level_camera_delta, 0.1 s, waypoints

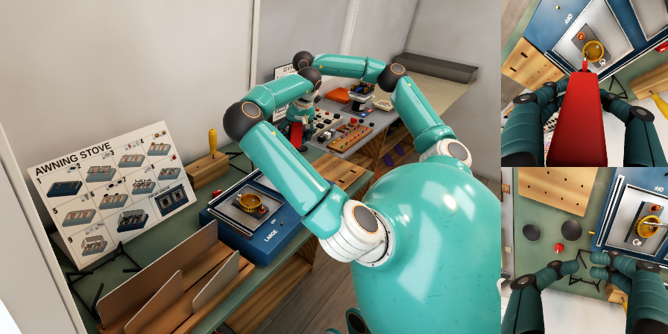R 192 539 1122, -1 100 1, -36 0 -93, 13, tips 0 -16 130, 12 15 130, -12 14 131. L 172 517 973, -3 95 30, -99 1 -11, 35, tips 0 24 144, 12 -28 146, -12 -28 146. Base. Camera 752, 3 55 83, 100 -5 0

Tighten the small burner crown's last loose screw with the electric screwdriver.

R500500500500500500501t500501500i500500500m500500500 L501502500500500500485t500465483i500531489m500530489 B500499500
